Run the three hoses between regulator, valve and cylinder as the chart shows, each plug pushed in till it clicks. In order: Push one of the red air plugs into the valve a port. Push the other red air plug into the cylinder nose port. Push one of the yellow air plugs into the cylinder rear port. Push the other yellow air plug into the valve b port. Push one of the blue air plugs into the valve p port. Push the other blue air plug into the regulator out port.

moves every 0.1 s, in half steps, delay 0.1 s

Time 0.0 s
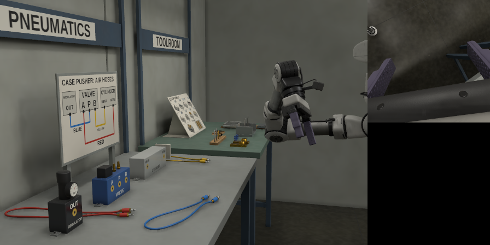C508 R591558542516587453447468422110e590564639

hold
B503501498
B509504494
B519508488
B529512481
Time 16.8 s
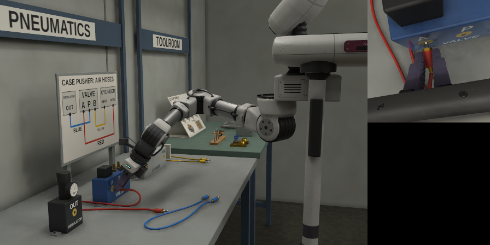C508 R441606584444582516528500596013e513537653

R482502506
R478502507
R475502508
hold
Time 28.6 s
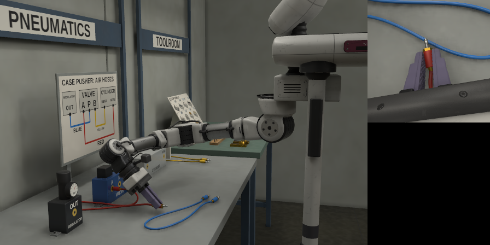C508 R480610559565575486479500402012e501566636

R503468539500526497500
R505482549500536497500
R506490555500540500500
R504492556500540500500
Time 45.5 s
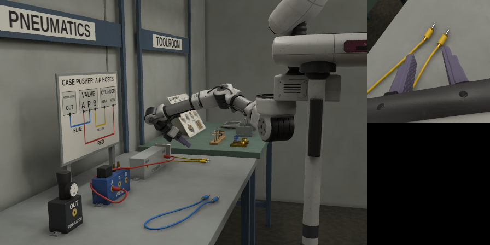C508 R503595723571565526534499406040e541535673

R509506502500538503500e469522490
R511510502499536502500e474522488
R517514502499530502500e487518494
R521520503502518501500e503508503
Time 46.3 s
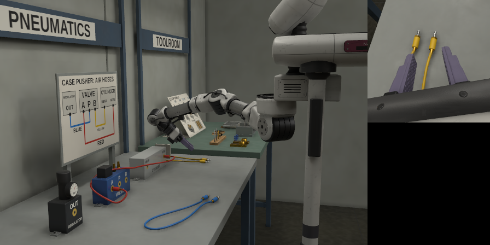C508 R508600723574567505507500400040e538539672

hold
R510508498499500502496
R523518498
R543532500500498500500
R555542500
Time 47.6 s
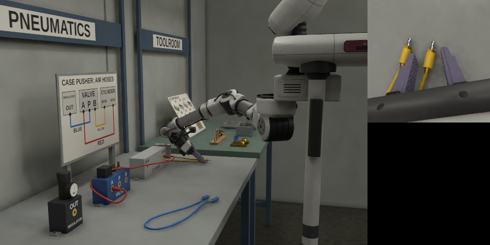C508 R522616723574567506509500400036e550541678

hold
R500502500500500500464
hold
hold
hold
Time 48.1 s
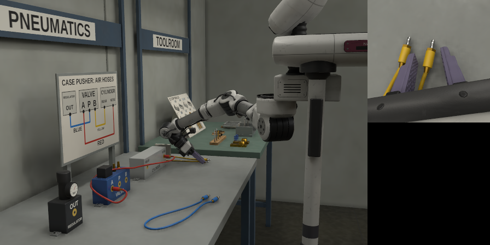C508 R522616723574567506509499400027e550542678

hold
hold
hold
hold
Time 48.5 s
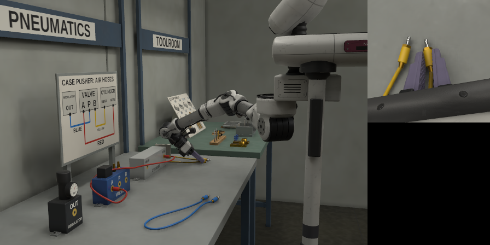C508 R521616723574567506509499400012e550542678

R500494500
R502478501
R500460500500498500500
R497448497500494500500
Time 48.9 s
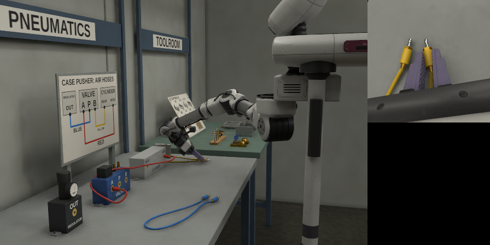C508 R522612723574567507509500400012e551539678

R492450491500486497500
R489462482500476497500
R485474477500466497500
R482482474500462497500
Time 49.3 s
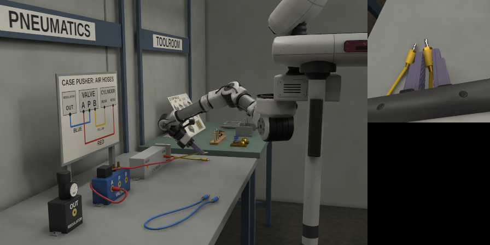C508 R519604720573566518525499403012e553530676

R481486473503462497500
R479490472503462497500
R479490472503460497500
R479490472500460497500e514474493
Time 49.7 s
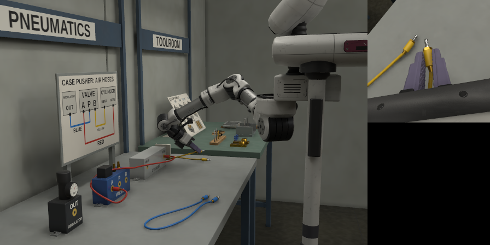C508 R515601714566564539551500414012e554522674

R479488472500460497500e520488501
R479488472501462498500e521490503
R479488472504462498500e517484499
R478490470504460498500e520492501
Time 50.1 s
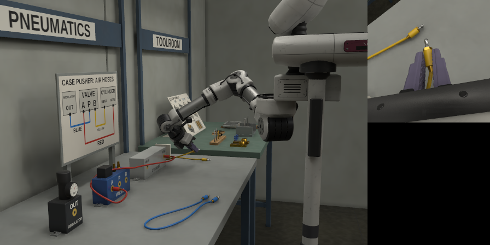C508 R511599709554562557573500431012e558519674

R477490472503460497500e523498504
R477490472501460498500e521496503
R478488470503460500500e525502505
R476488469503460500500e525500505
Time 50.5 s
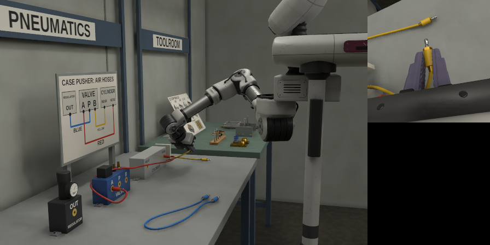C508 R506597703536560571589500455012e563519675

R476490469503460500500e525502505
R475490468503460500500e525510508
R476492466503462500500e528506508
R475492468500460500500e528514508
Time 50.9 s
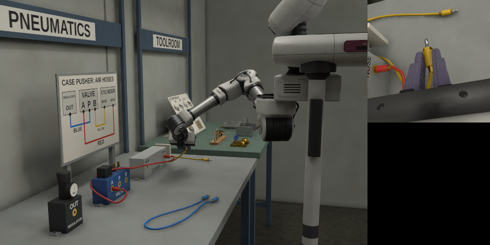C508 R501595696515559580598500482012e568520676

R475492465500460500500e533516510
R475494465499460502500e533514507
R475496465499460502500e536522510
R476496464497460500500e538520508
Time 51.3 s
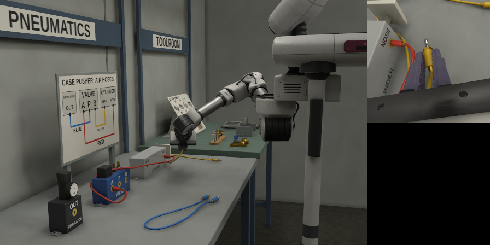C508 R496594689492559580599500510012e575523678

R476498464497460500500e536510504
R476496464497460500500e537518506
R476496464497460500500e539528507
R477498462497460500500e539518504
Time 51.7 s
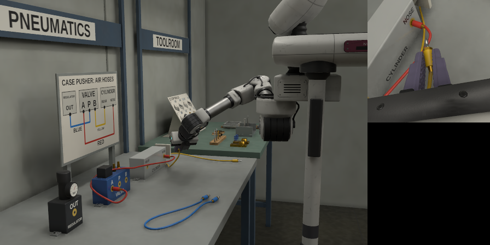C508 R491593682470561573593500538012e582527680

R476498461497460500500
R477496459497460497500
R479498461497460497500
R479498461497460497500
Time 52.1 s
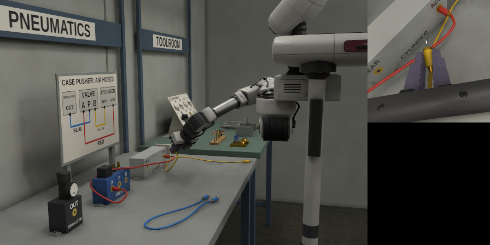C508 R486593673452563561578499562012e589527679

R479498461496460499500
R478496458497460497500e526492494
R480498459498460499500e527506497
R477498459498460499500e526526504
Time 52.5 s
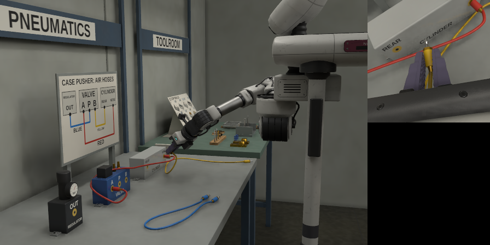C508 R481592665438565544558500582012e594527678

R476500461497460497500e519524503
R469500463497460497500e501502498
R461510472498466499500
R451524490498480499500
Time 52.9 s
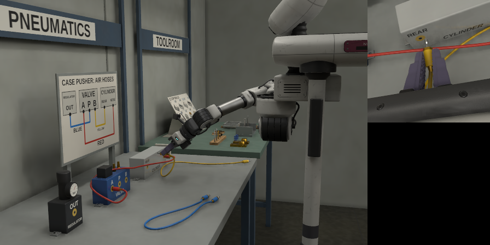C508 R475593658430567525534500594012e595529679

R457542500498490499500
R473552503
R490552502e485544511
R499546502e491538508
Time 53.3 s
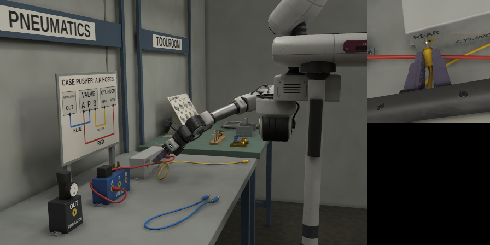C508 R469603658429567521529501596012e588538682

R500532500e498526506
R501516498e500514503
Re500502500
hold
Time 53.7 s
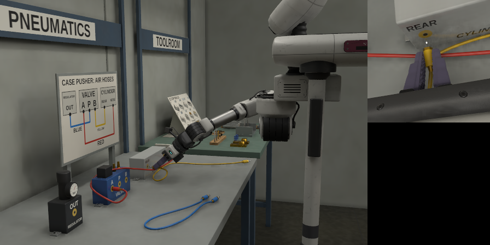C508 R469607658429567522529500596012e588541682

hold
hold
hold
R495500503
R490498505501500498500
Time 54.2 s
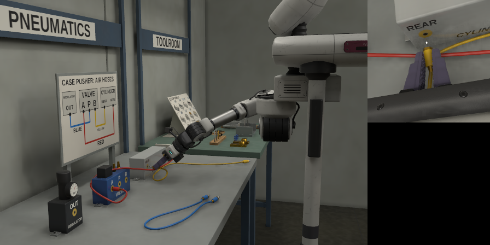C508 R469607658429567522530500596012e588541682

R486498504
R486498504
R488500505
R489500504
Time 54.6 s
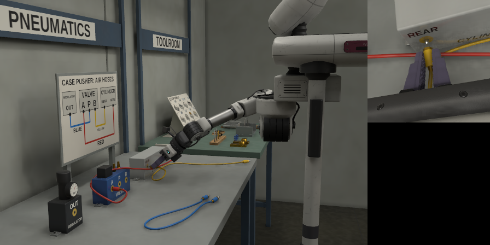C508 R466607659430568522529500596012e585540682

R492500503
hold
hold
hold
R492500503
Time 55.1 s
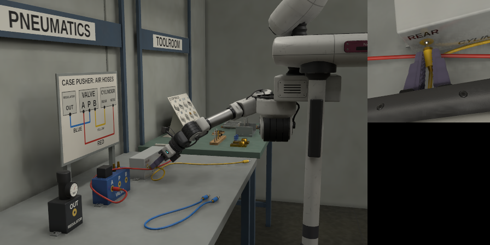C508 R465607659430568522529500596012e585540683

R488500505
R481500507
R481500507
R478500507e483502501
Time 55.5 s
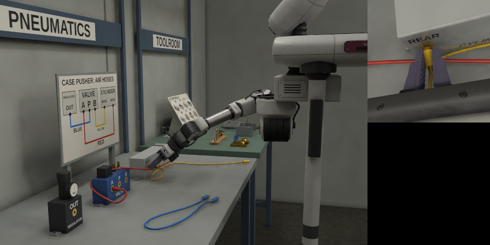C508 R464607660430568522529500596012e583540683

R477500509e482500500
R481500507
hold
R490500505
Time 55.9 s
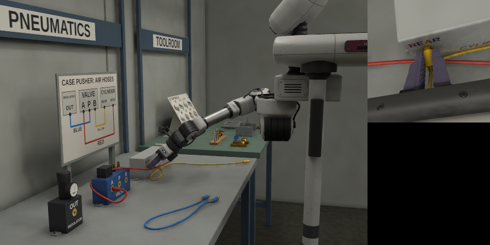C508 R463606660431569521529500596012e581539682

R497500503
R500500500
R503500500500502503500
hold
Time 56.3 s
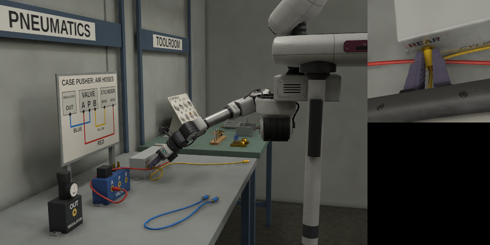C508 R463607660430568522530500596012e582540683

hold
R503500500
R503500500500500500518
hold
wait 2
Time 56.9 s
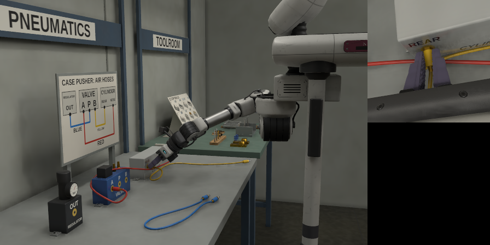C508 R463607660430568522529500596014e583541683

hold
hold
hold
R508490497
R519478493
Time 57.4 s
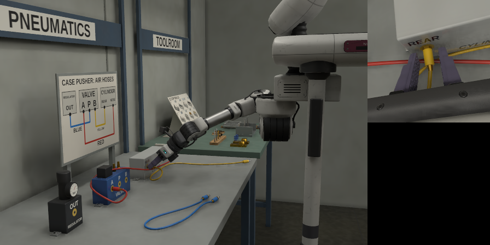C508 R463607660430568522530500595030e583540683

R535462490e536462492
R547450488e547450485
R561436481e562438477
R571430482500502500500e577448471
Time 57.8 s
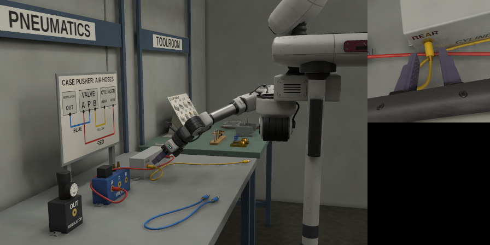C508 R471598658430568522530500595030e593531680

R570434502500512500500e579476476
R563446528500526497500e565486479
R546462550500536497500e536482483
R530476560500540497500
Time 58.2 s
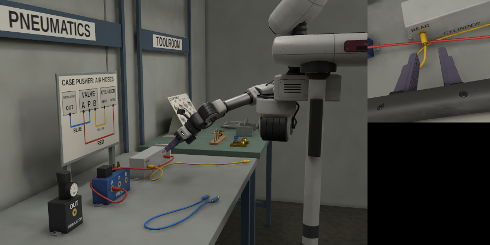C508 R485585659433568530541500591030e606525675

R519486567498540499500e497508503
R516492567497540497500e490526512
R516496567497540497500e481520510
R515494566498542496500e478498507
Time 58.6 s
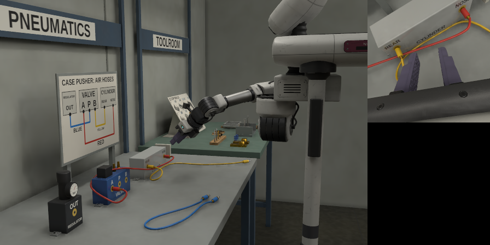C508 R490582673445570546565500576030e605528676

R515494566500542497500e478488505
R515494563498540499500e475486502
R516494564498540499500
R516494564497540497500
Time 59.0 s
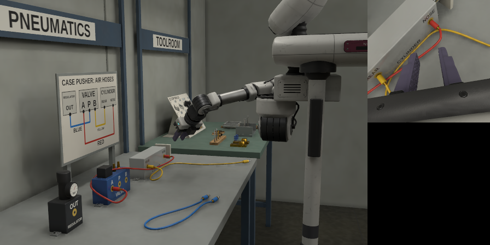C508 R493581686462571559584500554030e600526677

R516494561497540497500
R516494561498540499500
R519496558498540499500
R524498555500540500500
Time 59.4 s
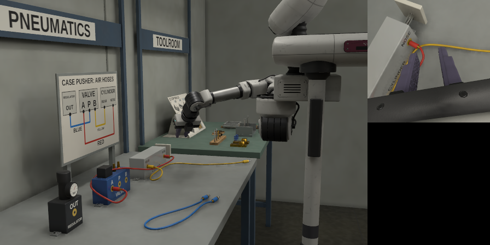C508 R496580699481572566596500528030e594525678

R528500548500540500500
R530500542500540500500
R533502536500540500500
R538506533503540500500
